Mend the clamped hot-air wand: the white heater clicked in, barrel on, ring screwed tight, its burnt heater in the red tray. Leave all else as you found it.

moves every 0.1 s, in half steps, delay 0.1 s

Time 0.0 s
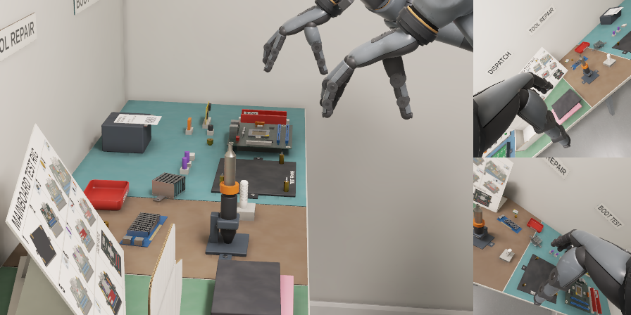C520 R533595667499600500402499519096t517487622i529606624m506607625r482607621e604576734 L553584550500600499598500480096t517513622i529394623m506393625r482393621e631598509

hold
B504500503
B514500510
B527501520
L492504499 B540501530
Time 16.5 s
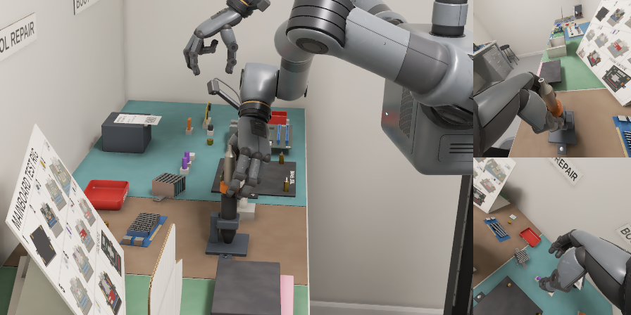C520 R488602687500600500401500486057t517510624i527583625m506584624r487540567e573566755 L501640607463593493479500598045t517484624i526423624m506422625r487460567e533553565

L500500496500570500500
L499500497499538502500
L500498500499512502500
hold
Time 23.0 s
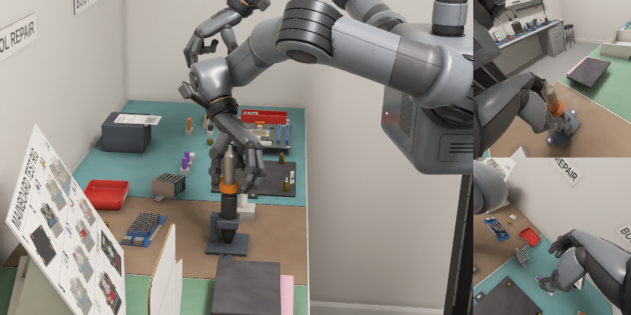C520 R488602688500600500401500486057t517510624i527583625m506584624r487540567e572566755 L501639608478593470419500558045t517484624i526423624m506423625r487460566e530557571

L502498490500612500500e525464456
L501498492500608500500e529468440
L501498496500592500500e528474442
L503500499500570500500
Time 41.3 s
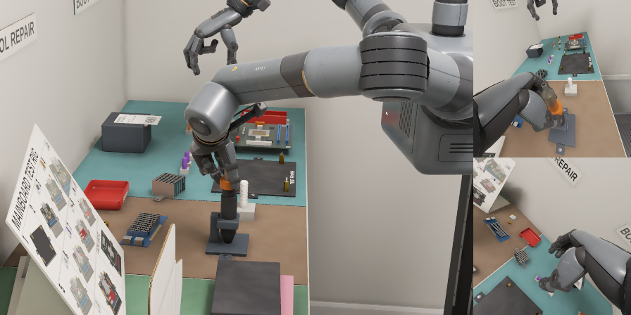C520 R488602687500600500401500486057t517510624i527583625m506584624r487540567e573566755 L500637607533593516544500410033t517479624i526429625m506430624r487458557e555561524

L508472501488518532500t500505500i501495500m500494500r500501501
L509468504487538540500m500495500r500501505
L507470503488536536500t500502500i500498500m500497500r500501505e515480499
L506478502489526528500r500501506
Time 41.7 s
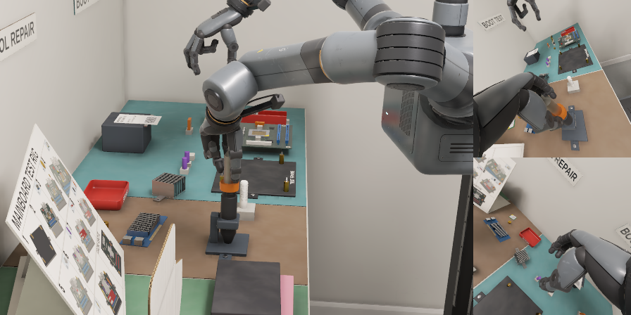C520 R488602687500600500401500486057t517510624i527583625m506584624r487540567e572566755 L501631607510599504528501404042t517483624i526424625m506424625r487459560e560556523

L504488501494514517500r500501505
L502496501
Lr500500502
Lr500500501
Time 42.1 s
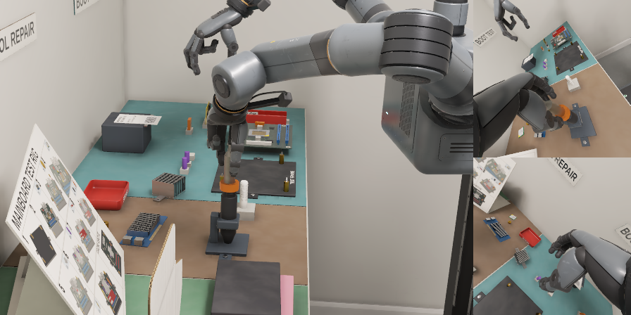C520 R488602687500600500401500486057t517510624i527583625m506584624r487540567e573566755 L501629607500600500520500402042t517482624i526425625m506424625r487460566e562554523

hold
hold
Lt500495500i500505500m500505500
hold
Lt500495500i500505500m500505500
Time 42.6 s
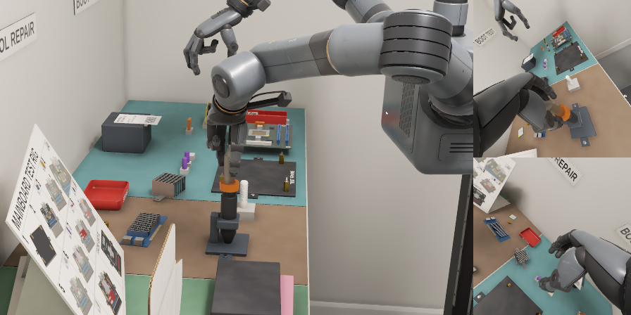C520 R488602687500600500401500486057t517510624i527583625m506584624r487540567e573566755 L501629608500600500520500402037t517480624i526427625m506427625r487460566e562554523

Lt500495500i500505500m500505500
Lt500496500i500505500m500505500
Lt500495500i500505500m500505500
Lt500495500i500505500m500505500
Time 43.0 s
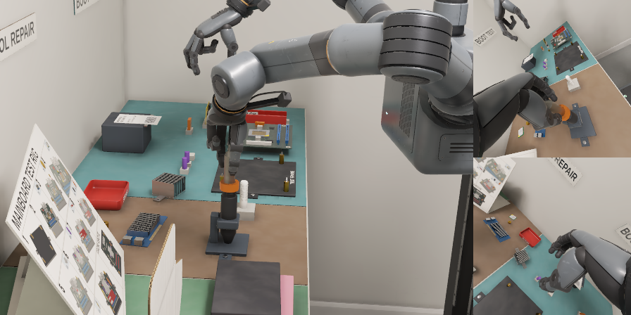C520 R488602687500600500401500486057t517510624i527583625m506584624r487540567e573566755 L501629607500600500520500402025t517475624i525433625m506433625r487460566e562554523

Lt500495500i500505500m500505500
Lt500495500i500505500m500505500
Lt500495500i499505500m500505500
Lt501493498i500503499m500503499
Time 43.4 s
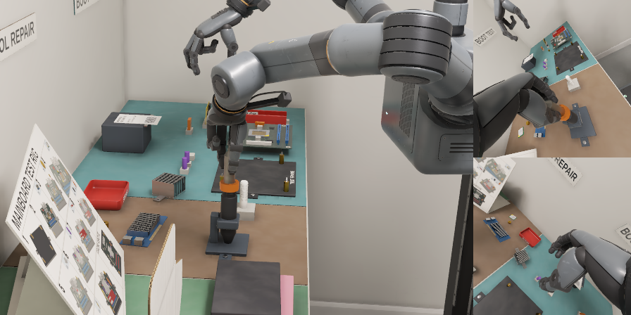C520 R488602687500600500401500486057t517510624i527583625m506584624r487540567e573566755 L501629608500600500520500402016t517471624i525438625m506438625r487460566e562554523

Lt502479492i499510496m500509495r500499498
Lt504466485i499516493m500515492r500500497
Lt505464482i498519492m500517491
L502496501t505464483i498520492r500500497
